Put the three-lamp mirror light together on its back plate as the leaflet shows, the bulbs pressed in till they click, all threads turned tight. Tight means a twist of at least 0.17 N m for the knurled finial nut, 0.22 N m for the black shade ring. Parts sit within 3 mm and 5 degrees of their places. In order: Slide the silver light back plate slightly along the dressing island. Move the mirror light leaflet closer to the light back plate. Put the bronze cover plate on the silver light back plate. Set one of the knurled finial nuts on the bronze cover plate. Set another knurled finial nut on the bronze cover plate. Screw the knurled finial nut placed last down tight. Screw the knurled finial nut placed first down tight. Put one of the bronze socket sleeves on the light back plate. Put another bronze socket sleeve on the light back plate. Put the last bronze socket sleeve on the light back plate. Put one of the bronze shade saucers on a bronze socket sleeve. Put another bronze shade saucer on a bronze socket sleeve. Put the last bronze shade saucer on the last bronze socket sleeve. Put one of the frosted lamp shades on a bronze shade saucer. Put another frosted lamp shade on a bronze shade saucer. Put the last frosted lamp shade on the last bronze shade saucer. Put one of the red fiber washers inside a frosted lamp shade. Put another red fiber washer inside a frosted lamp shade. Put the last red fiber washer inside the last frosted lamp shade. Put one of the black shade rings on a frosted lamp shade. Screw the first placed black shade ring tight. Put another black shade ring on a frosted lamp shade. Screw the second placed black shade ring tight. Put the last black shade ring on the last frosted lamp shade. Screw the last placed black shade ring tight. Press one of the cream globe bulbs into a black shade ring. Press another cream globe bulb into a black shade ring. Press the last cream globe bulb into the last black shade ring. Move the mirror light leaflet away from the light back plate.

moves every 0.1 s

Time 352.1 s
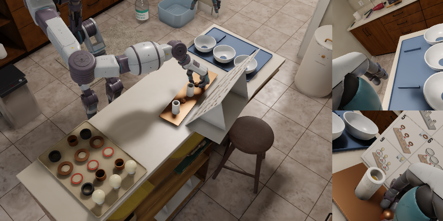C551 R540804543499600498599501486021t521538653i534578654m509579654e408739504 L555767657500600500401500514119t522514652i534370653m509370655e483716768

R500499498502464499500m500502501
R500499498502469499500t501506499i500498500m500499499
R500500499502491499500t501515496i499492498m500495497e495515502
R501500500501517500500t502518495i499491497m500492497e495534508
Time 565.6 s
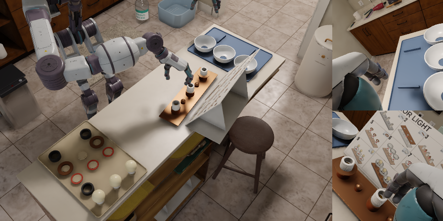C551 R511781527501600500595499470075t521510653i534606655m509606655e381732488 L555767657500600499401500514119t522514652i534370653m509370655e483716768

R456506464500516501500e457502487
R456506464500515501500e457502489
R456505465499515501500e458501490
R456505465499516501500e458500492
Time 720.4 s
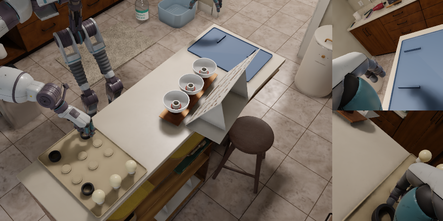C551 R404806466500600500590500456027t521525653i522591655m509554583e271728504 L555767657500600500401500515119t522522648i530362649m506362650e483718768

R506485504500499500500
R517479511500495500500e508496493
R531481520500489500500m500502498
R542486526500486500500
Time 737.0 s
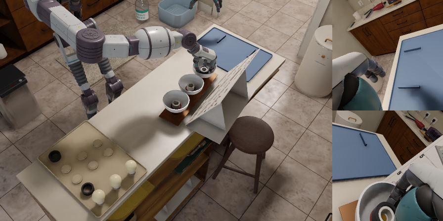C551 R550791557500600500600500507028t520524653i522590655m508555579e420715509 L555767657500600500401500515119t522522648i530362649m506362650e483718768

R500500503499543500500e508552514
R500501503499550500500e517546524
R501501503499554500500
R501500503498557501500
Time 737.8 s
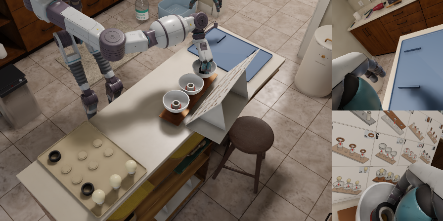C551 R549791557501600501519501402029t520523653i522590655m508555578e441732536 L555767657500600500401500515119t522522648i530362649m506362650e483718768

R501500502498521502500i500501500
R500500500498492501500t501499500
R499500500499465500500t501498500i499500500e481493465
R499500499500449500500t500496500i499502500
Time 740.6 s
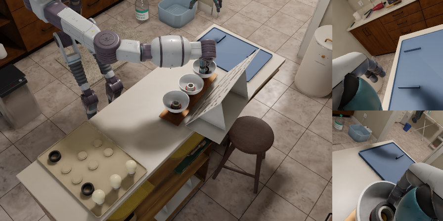C551 R550791557500600499534501594028t520523653i522590655m509554590e432730524 L555767657500600500401500515119t522522648i530362649m506362650e483718768

R499499501501541500500t503509499i501489498m500500496
R499499502501538499500m500500496
R499499502501534499500m500500496
R498499502501531499500e488470485
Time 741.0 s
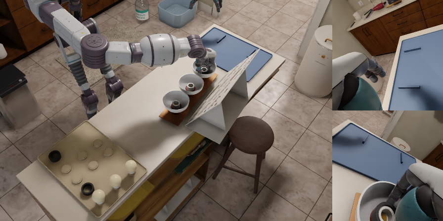C551 R550791557499600499582501558027t519524653i522589655m509554584e422723512 L555767657500600500401500515119t522522648i530362649m506362650e483718768

R499499502501531499500t504510499i501491499m500500496
R499500502500530499500e496471495
R499500502500530500500e498490498
R499500502500530500500i501490498m500501498e498509499
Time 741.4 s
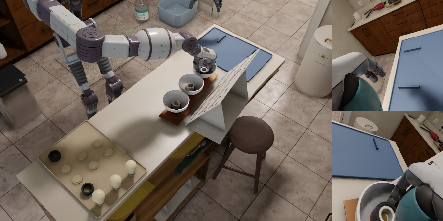C551 R550791557500600499598500519027t520525653i522590655m509554580e420713509 L555767657500600500401500515119t522522648i530362649m506362650e483718768

R500500503500534500500e500527502
R500500503500540500500e504544508
R501500503499546500500e511553518
R501500503499552500500
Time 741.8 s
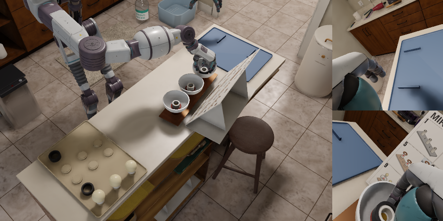C551 R549791557500600501594501465027t520525653i522590655m509555579e421728512 L555767657500600500401500515119t522522648i530362649m506362650e483718768

R501500503498556500500
R502499503498557501500e538504545
R502500503498558501500t503507499i501493499m500501500e541498551
R503499502498558501500t501502500i500498500
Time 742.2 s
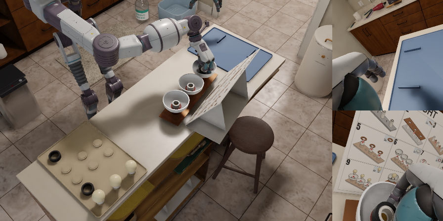C551 R549791557500600502541502409028t520524653i522590655m509555579e435733528 L555767657500600500401500515119t522522648i530362649m506362650e483718768

R502499502498554501500t501500500i500501500m500499500e538498558
R502499502498535501500t501500500m500499500
Rt501499500i500501500
R499500500498503501500
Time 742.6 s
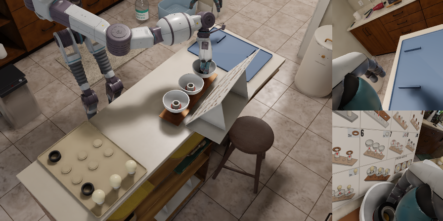C551 R550791557500600501491501400030t520523653i522593655m509555579e444733543 L555767657500600500401500515119t522522648i530362649m506362650e483718768

Rt500496500i500502500
Ri500503500
hold
R501501500500497500500m500499506
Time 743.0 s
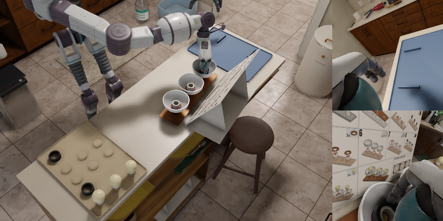C551 R550791557500600500491500400035t520520653i522596655m509555579e445733544 L555767657500600500401500515119t522522648i530362649m506362650e483718768

R501501499500479500500t501500500m500500507e488494476
R500501499500458500500m500500508
R498500499501447500500m500500506e466490445
R497500499502445499500
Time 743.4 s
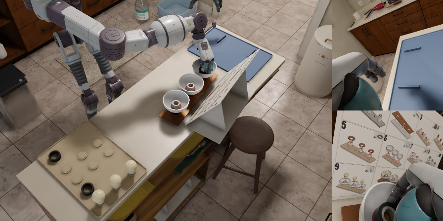C551 R550791558499600499538499408034t521520653i522596655m509554588e437730530 L555767657500600500401500515119t522522648i530362649m506362650e483718768

R498499500502445499500e462493452
R499500501502445499500m500500502
R500499501502445499500e468493466
R499501500502447499500m500501502e476475472
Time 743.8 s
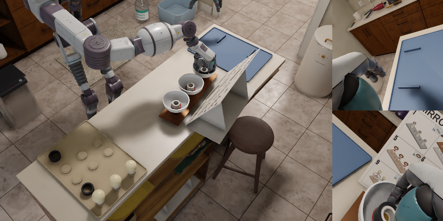C551 R550791558499600498588500452034t521520653i522596655m509554590e423727514 L555767657500600500401500515119t522522648i530362649m506362650e483718768

R500498498502455499500e487461482
R500498498503464499500e494470491
R501499499503469499500m500500501e496489496
R501499499502470499500
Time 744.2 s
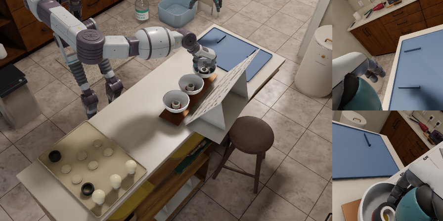C551 R550791558500600498599500516034t521520653i522596655m509555592e420715509 L555767657500600500401500515119t522522648i530362649m506362650e483718768

R500500499502469500500
R500500500502469500500
R501500500501469500500
R501500501501468500500e514523516
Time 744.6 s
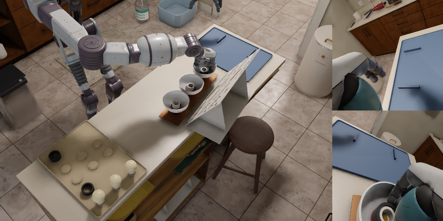C551 R550791557501600499582500557034t521520653i522596655m509554593e421725511 L555767657500600500401500515119t522522648i530362649m506362650e483718768

R500500501501465501500
R500500501500463501500t500501500i500499500
R501500500500461501500t500504500i500495500
R501500500500459501500t500505500e540497550
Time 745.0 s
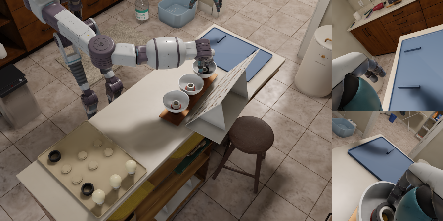C551 R550791557501600500543500590033t521521653i522595655m509554593e431732523 L555767657500600500401500515119t522522648i530362649m506362650e483718768

R501500501500468501500i500495500
R501499501499497501500t500501500i500498500
R499500501499526501500t500504499i501495499m500500499e477496467
R497500499500539501500t500509499i501493499m500499496
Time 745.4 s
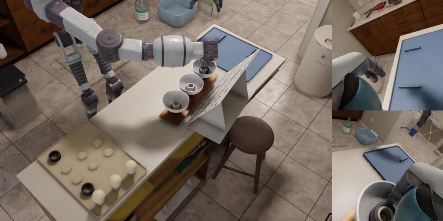C551 R550792558500600499534501594030t520522653i522590655m509554592e434730526 L555767658500600500401500515119t522522648i530362649m506362650e483718768

R497499500501540500500t502510499i501492499e466488458
R499499501501539500500t502510499i501490499m500500496
R499499502501537499500i501489498m500500496
R499499502501533499500m500500496e484471481
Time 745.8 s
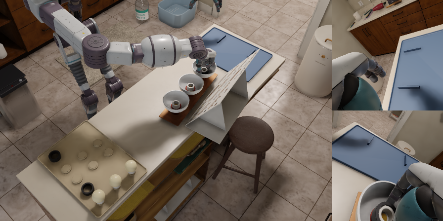C551 R550791557499600499574501568027t520524653i522590655m509554588e423724513 L555767657500600500401500515119t522522648i530362649m506362650e483718768

R498499501500531499500m500500496
R499499501500530499500t503510499m500500496
R499500502501530499500e497481496
R499500502501530500500m500500497e497501497
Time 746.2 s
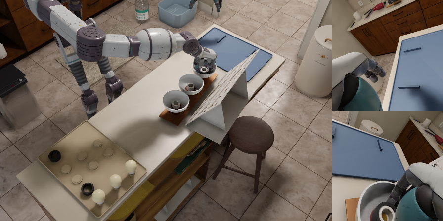C551 R550791557500600500597500525027t519524653i522590655m509554582e421712510 L555767657500600500401500515119t522522648i530362649m506362650e483718768

R499500502500530500500e498518499
R499500503499533500500t504509499i501490499m500501498e501532503
R500500503499542500500e505550511
R500500502499550500500m500502499e514549521
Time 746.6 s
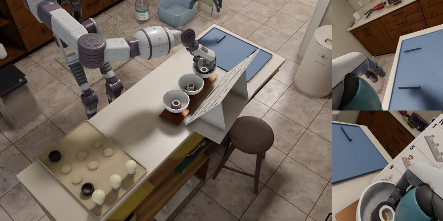C551 R550791557499600500597501477027t520525653i522591655m509555580e421724511 L555767657500600500401500515119t522522648i530362649m506362650e483718768

R501500502499554500500
R501500503498555500500
R501499503498556500500e538502545
R502500502498556501500t502506499i501493499e540496551
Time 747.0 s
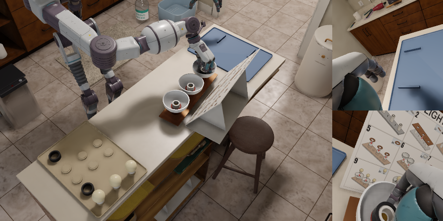C551 R549791557500600502553501416028t520524653i522590655m509556579e432733524 L555767657500600500401500515119t522522648i530362649m506362650e483718768

R502499502498556501500t500501500i500498500
R502499502498550501500t501500500i500501500e534502554
R501500502498530501500t501500500
R501500501498505501500t501499500i500500499
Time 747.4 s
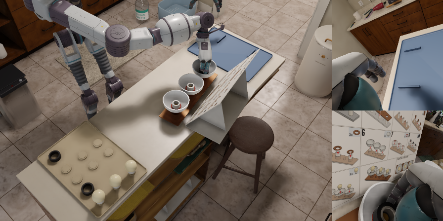C551 R550791558500600501492501400031t520523653i522593655m509556579e444733542 L555767657500600500401500515119t522522648i530362649m506362650e483718768

R500500499498476500500t500498500i500499500
R499500500499456500500t501496500i500502500e474492456
R498500499500447500500i500504500m500499505
R499499500501445499500t501498500i500503500m500498509e463491448
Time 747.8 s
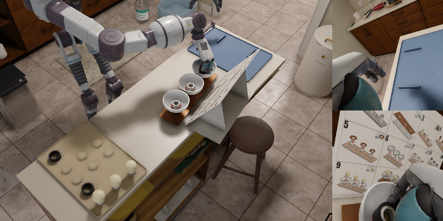C551 R550792557499600499532499405034t521521653i521594655m509556579e436731529 L555767657500600500401500515119t522522648i530362649m506362650e483718768

R499500500502444499500m500498509
R500500500502445499500m500500507e464496459
R500500500502446499500m500500505e469491467
R499500500503449499500i500500499e478471474
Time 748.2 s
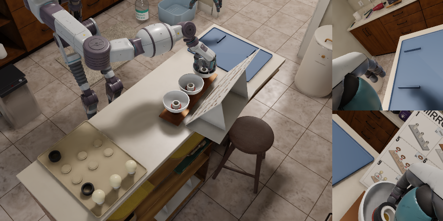C551 R550792558499600498590500456034t521521653i521596655m509554590e423727513 L555767657500600500401500515119t522522648i530362649m506362650e483718768

R500499499503457499500m500500502e487462483
R501499498503465499500e494472491
R501499499502469499500e496492496
R501499499502470500500i500500501
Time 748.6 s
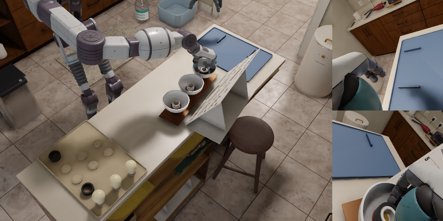C551 R550792558500600498598500519034t521520653i521595654m509554593e420716509 L555767657500600500401500515119t522522648i530362649m506362650e483718768

R500499499502470500500
R500500500502470500500
R500500500501469500500
R501500500501467500500e515522518
